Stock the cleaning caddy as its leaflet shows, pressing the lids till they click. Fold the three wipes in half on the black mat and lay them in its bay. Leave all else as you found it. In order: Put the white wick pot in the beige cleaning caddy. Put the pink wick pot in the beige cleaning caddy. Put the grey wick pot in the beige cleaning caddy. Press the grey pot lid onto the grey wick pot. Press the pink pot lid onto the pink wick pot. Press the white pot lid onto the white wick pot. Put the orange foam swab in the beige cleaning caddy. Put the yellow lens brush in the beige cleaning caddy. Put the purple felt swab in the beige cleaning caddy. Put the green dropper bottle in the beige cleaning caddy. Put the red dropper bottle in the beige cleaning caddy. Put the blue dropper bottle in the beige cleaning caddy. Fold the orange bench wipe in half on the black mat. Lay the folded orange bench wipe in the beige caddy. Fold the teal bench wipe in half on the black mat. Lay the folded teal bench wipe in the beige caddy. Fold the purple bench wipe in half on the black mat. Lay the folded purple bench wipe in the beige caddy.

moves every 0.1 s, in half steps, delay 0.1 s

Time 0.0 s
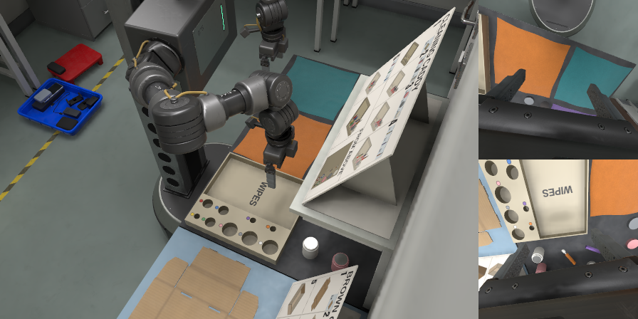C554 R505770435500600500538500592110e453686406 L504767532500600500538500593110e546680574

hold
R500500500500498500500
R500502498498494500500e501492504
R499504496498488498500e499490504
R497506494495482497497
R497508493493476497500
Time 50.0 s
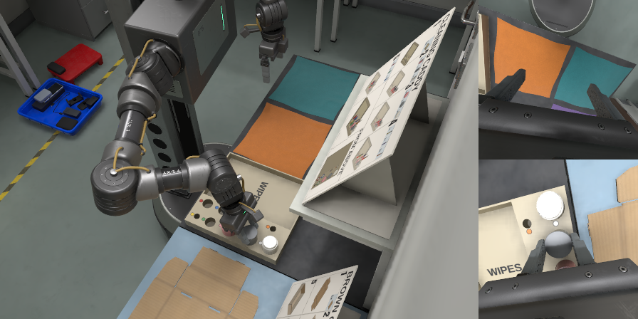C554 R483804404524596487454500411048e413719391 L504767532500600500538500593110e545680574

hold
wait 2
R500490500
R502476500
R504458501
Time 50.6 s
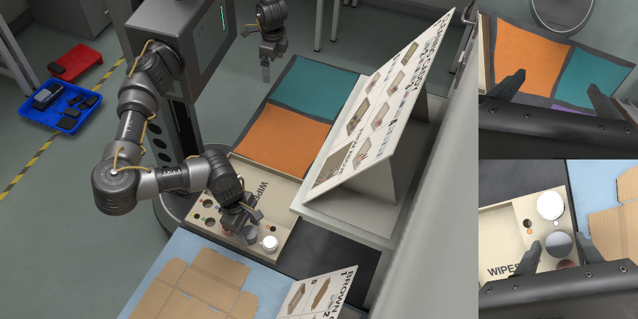C554 R483803404524596487454500411062e413719391 L504767532500600500538500593110e545680574

R509448506
R528452527500494498500e527468501
R544464550499490496500
R558476566497486494500
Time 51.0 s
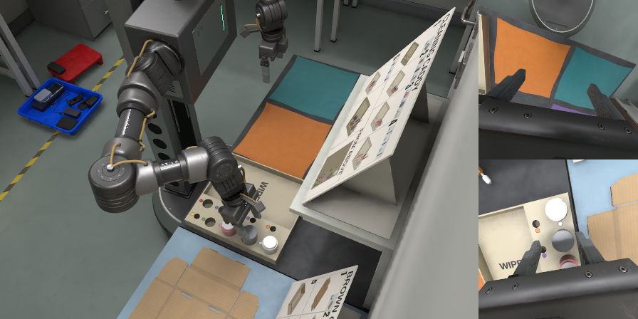C554 R485794406525596487455500411062e414715391 L504767532500600500538500593110e546680574

R561484572497486494500
R561488574499486494500
R561490574498486492500
R561490574498486492500e585476518
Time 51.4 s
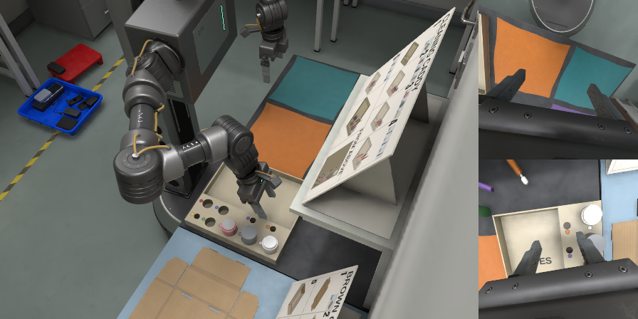C554 R497790420530595488464500407062e430709393 L504767532500600500538500593110e546680574

R559488574499484494500e587472526
R561488574499486494500e585476528
R561490574498486492500e586482534
R559492574498488492500
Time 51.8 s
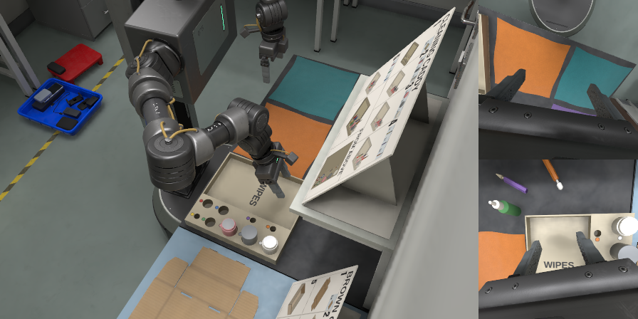C554 R510788435535593490473500404062e448704398 L504767532500600500538500593110e546680573

R559494574498490492500
R557496574498492492500
R557496574498492492500
R557498574498494492500e578490556
